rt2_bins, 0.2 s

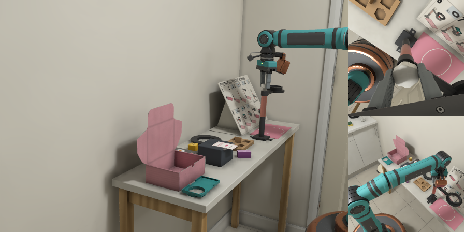R 589 112 274, 0 0 -100, 95 -31 0, 38. Camera -632 1549 558, 79 -57 -24, -58 -81 2

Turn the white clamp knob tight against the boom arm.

0 128 129 128 128 128 48 180
